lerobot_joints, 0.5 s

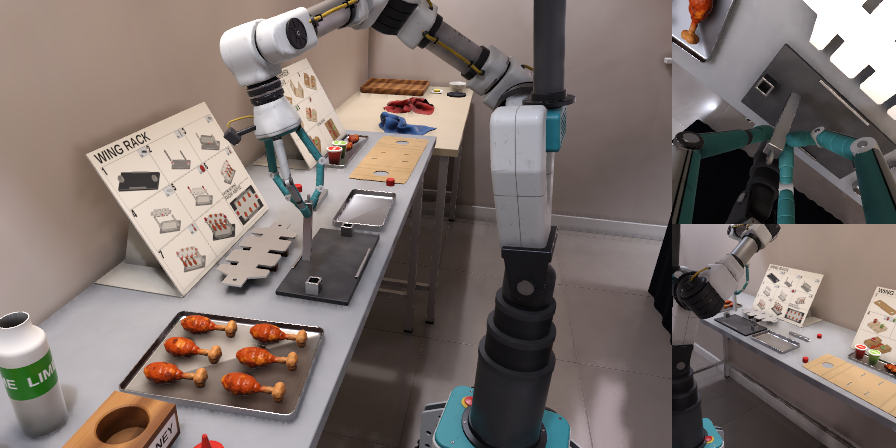R joints 134 -15 -100 78 146 -87 154, 385 250 1006, -30 -8 -95, 35 -94 -3, 8, tips 0 -18 200, 5 5 197, -4 5 196. Torso joints 242. Base. Camera -52 1040 1399, 39 -81 -43, -90 -43 0
{"j1.pos": 134.2, "j2.pos": -14.9, "j3.pos": -99.5, "j4.pos": 77.9, "j5.pos": 145.6, "j6.pos": -86.9, "j7.pos": 154.2, "grip.pos": 5, "thumb_x.pos": 0.0, "thumb_y.pos": -18.2, "thumb_z.pos": 199.8, "index_x.pos": 5.3, "index_y.pos": 4.9, "index_z.pos": 197.5, "middle_x.pos": -3.6, "middle_y.pos": 5.0, "middle_z.pos": 196.4, "t1.pos": 242.4, "forward.pos": 0.0, "left.pos": 0.0, "turn_left.pos": 0.0}

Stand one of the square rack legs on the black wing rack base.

{"j1.pos": 132.3, "j2.pos": -18.7, "j3.pos": -96.9, "j4.pos": 74.1, "j5.pos": 146.8, "j6.pos": -86.4, "j7.pos": 167.6, "grip.pos": 4, "thumb_x.pos": 0.0, "thumb_y.pos": 4.0, "thumb_z.pos": 191.9, "index_x.pos": -5.7, "index_y.pos": -10.2, "index_z.pos": 190.5, "middle_x.pos": 6.5, "middle_y.pos": -11.7, "middle_z.pos": 189.3, "t1.pos": 243.7, "forward.pos": 0.0, "left.pos": 0.0, "turn_left.pos": 0.0}
